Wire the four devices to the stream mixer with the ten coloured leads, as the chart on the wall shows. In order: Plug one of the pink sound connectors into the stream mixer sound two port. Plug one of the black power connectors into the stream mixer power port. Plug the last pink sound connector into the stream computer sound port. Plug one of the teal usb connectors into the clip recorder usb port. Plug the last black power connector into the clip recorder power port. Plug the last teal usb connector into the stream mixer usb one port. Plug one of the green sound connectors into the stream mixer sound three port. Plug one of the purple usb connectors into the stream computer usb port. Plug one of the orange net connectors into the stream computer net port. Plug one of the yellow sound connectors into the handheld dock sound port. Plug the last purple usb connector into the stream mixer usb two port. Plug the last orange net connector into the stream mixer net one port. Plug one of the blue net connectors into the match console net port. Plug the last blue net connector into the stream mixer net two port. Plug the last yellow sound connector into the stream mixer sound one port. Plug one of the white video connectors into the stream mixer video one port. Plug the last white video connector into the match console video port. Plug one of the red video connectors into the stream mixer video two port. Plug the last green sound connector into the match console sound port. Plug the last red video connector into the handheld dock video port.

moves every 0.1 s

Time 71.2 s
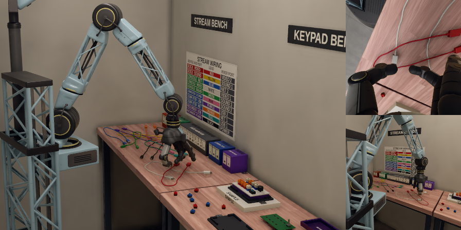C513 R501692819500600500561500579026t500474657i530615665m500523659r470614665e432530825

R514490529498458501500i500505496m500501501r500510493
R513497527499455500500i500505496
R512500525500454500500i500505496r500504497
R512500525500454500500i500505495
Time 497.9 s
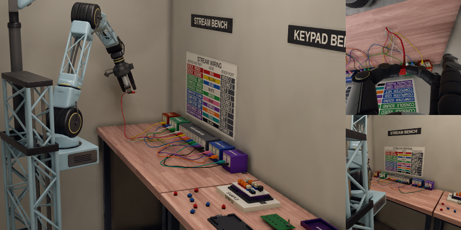C513 R442641988531595506487498599012t500481658i530606671m500516660r470595676e402532878

R486502555501495500500
R493508554501495500500
R504518551501494500500
R515528546501493500500
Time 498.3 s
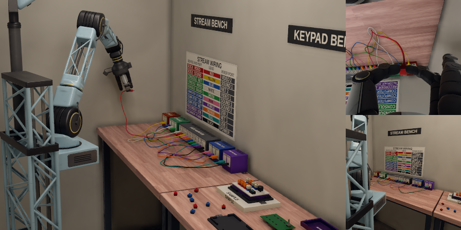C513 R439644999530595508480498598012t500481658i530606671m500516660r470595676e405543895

R525535536501493499500
R532539528502493499500
R535540524502493500500
R537540522501493500500
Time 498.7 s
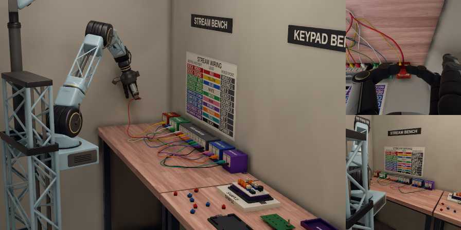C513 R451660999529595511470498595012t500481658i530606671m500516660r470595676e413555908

R538541522501493500500
R537542521501493499500
R536543519501494499500
R533544517501495500500
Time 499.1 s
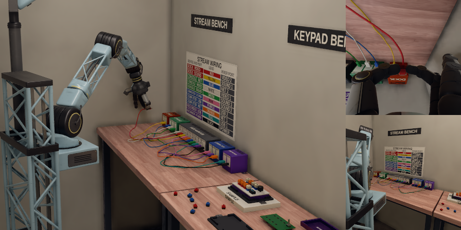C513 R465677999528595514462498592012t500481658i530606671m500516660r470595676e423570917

R529542514
R525538509
R517529506501499499500
R511520503
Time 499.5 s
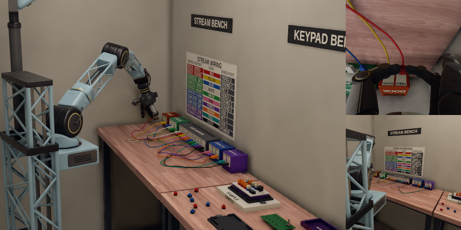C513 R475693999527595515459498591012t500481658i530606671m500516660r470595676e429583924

R506509501
hold
R500499500501500500500
hold
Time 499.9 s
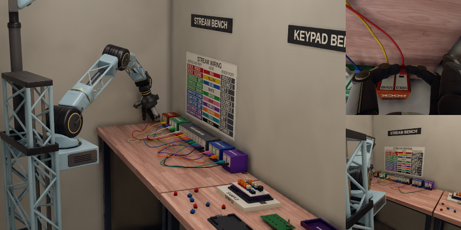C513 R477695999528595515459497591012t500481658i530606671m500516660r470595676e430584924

hold
hold
R504501502499503500500
R507502504498505500500
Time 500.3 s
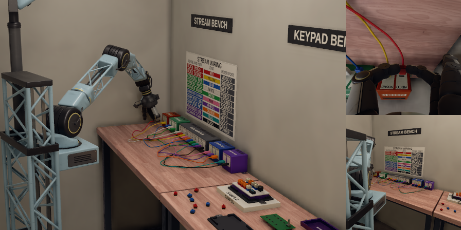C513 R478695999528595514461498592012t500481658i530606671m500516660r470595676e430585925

R508503505498506500500
R507502504499505500500
R505501502499503500500
R504501502
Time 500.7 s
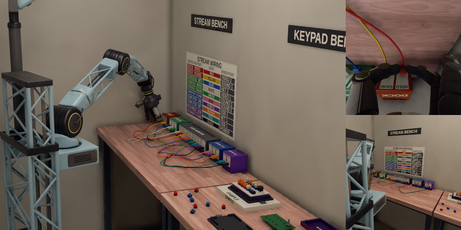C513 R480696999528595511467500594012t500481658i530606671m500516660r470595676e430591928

R503501501
R503500501
R504500500
R504500501
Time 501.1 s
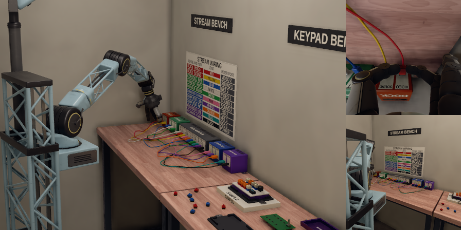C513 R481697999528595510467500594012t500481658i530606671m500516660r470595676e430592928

R505500501
R505500501
hold
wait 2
R505500500
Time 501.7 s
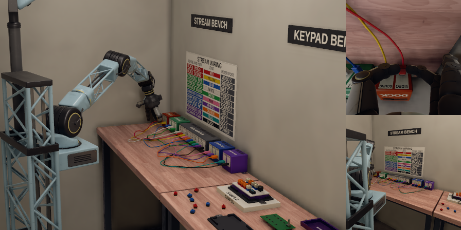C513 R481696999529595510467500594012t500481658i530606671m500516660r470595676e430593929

R505500501
hold
hold
R504501500
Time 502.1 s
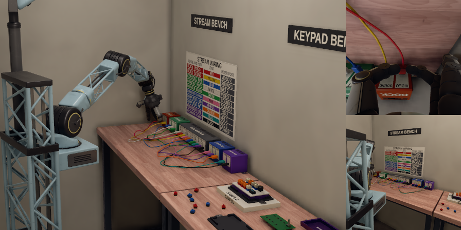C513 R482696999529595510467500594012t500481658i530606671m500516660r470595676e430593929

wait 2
R502500500t500514492m500478487
R500499499t500505497m500491496
Rt500499500m500499500
Rm500501500
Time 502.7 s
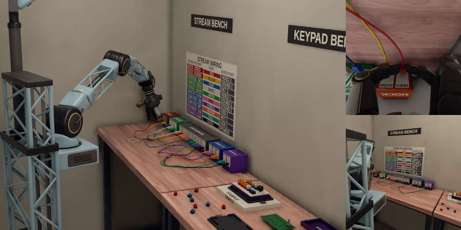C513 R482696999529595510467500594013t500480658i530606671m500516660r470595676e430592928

Rt500499500
R501500500500500501500t500499500m500500499
R500500500500500502500t500498500m500501499
R499500500500499502500
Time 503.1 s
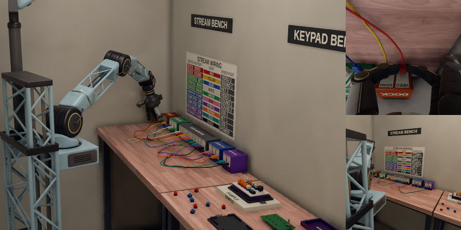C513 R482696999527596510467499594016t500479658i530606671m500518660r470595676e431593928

R498500499499498503500t500498500
R497500499499498503500
R497500500499499503500i500502498r500504498
R497500500499499503500t500501500i500508494r500513493
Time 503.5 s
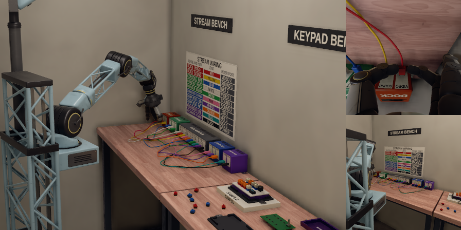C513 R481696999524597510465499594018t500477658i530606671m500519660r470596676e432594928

R498501499499498503500
R499501499499498503500
R498500499499499503500
R497500500499499503500
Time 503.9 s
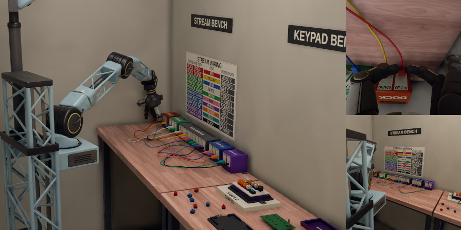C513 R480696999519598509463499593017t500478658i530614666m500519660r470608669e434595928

R497500499499499503500
R498500499500499503500
R499500500500499502500
Ri500505496r500508495
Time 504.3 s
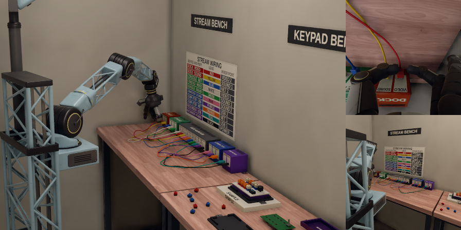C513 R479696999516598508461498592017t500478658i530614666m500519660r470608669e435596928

Ri500508494r500511493
Rt500502500i500510492m500499500r500515489
Rt500505500m500496500
hold
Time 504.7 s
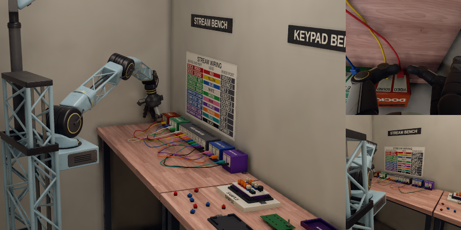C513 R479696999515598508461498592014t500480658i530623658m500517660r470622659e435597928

Rt500504500m500496500
R500499500t500504500m500496500
Rm500496500
Rt500504500m500496500
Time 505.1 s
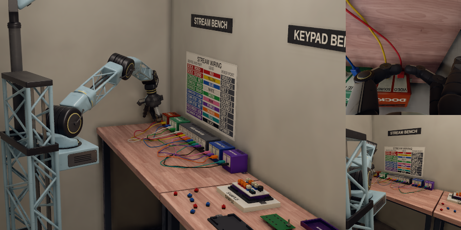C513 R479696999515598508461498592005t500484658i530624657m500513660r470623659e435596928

Rt500504500m500496500
Rt500504500m500496501
Rt500504500m500496501
Rt500504500m500495500
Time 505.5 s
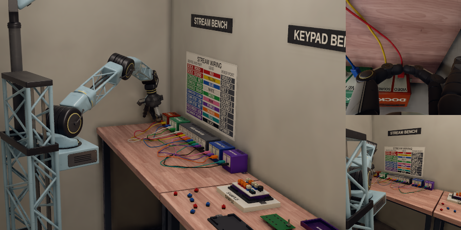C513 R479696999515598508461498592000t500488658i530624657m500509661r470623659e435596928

R502500500t500505499m500494499
R504500501t500505499
R506500501t500505499
R507500501t500506499
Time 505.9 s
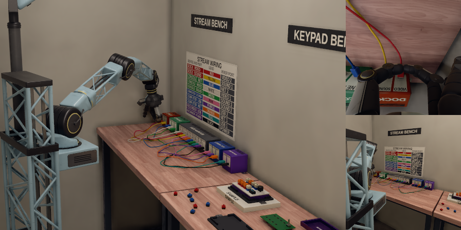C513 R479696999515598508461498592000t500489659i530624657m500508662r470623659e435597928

R509500501t500501499m500497498
R510500501t500501498m500498497
R512500501m500497497r500501499
R512501500t500504497i500497502m500493495r500498501
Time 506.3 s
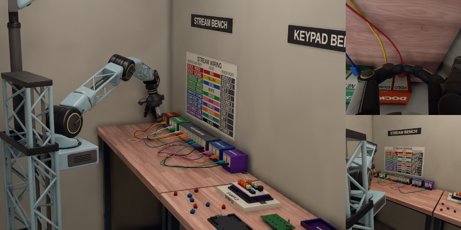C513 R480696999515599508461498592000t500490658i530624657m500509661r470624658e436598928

R513500500t500505497i500492507m500491494r500493506
R514501500m500491495r500492506
R514500501t500504498i500492506m500492496r500492506
R514500501t500503498i500492506r500492506
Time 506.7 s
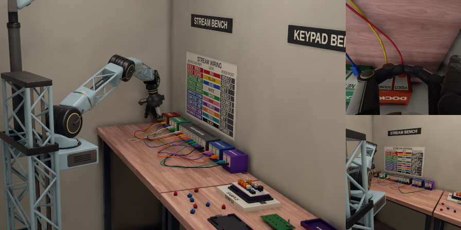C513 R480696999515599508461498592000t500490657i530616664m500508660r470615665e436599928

Rt500502498i500492506m500493496r500492505
Ri500492505r500492505
Rm500494496r500492505
Rt500501499i500497502r500492505
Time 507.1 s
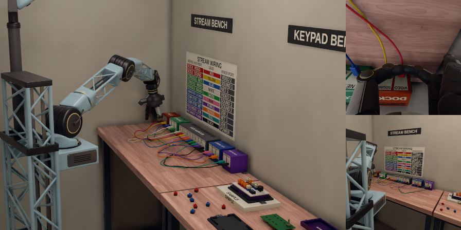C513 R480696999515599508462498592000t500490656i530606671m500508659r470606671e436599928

Ri500495503m500495497r500492505
Rm500495497r500495503
Rt500500499i500497501m500496497
R512499500t500497500i500506496m500500498r500506496
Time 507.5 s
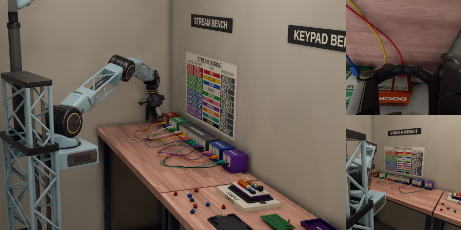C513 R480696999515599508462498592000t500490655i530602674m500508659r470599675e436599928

R509499500t500491502i500514491m500507501r500514491
R507498499t500487502i500520486m500512502r500522485
R505498498t500487503i500514489m500511502r500519486
R504499498t500489504i500510492m500506501r500513490
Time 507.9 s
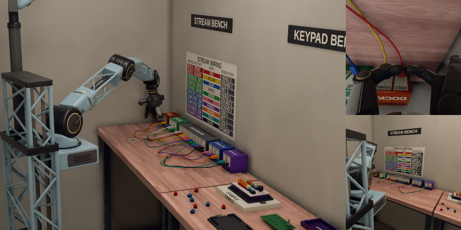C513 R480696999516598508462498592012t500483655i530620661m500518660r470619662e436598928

R502500498t500493504m500501500
R493501499t500498503m500499500
R491501499t500500503m500498500
R494494500t500502501m500498500
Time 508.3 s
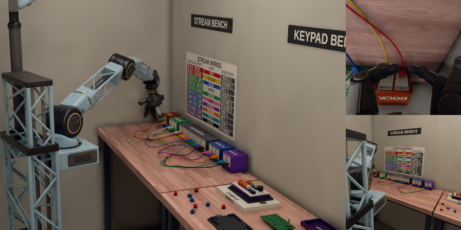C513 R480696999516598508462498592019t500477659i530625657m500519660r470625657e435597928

R497486499t500498499m500503500r500502498
R498475496498500503500t500494499m500507500r500502498
R497468491497500506500t500491499m500510500r500502498
R496464482495500509500t500489500m500511500r500501499
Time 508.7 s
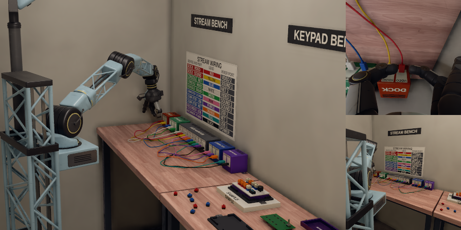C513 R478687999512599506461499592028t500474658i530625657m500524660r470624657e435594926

R493462472495500510500t500489501m500511501
R487467464496500508500t500489506m500511506
R483474458497501505500t500490509m500510509
R480480454498501503500t500493507m500506507
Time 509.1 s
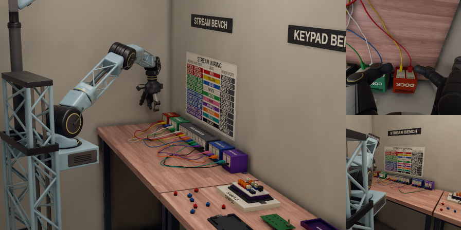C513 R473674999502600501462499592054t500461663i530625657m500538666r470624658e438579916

R480484452
R480486449499501501500t500498502e496453459
R479486448
R479486447499501501500t500500499
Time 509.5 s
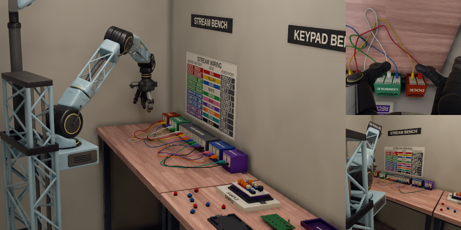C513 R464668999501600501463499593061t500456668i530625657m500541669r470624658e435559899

R478486447
R478487447t500501499
R479487447499501501500
R479486448
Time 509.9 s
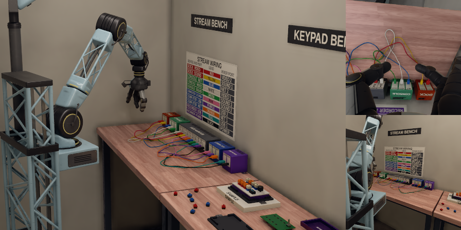C513 R455663984501600501464499593060t500457667i530625657m500541669r470624658e428543882

R478486448499501500500
R480488451498501500500
R482489457
R487492468499501501500
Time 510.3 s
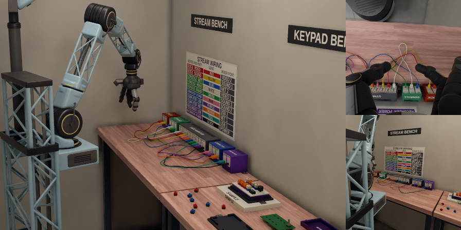C513 R447657964501600501465500594060t500457667i530625657m500541669r470624658e417531866

R490494477
R495497487
hold
hold
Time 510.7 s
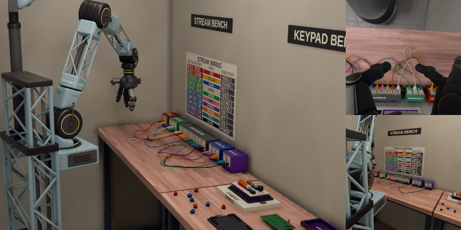C513 R444656958500600501466500594060t500457667i530625657m500541669r470624658e414528861

hold
hold
hold
hold
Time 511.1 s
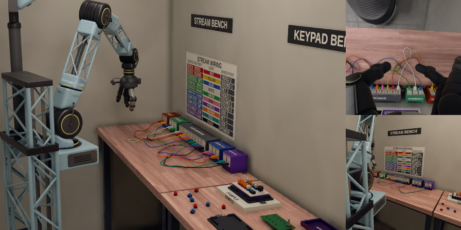C513 R444656958500600500466500594060t500457667i530625657m500541669r470624658e414529862

hold
hold
hold
hold
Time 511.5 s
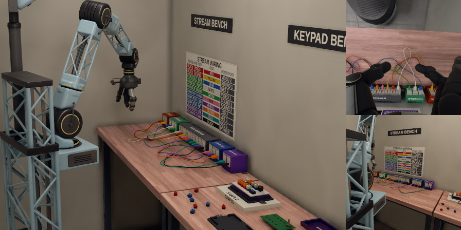C513 R444656958500600500466500594060t500457667i530625657m500541669r470624658e414529862

done
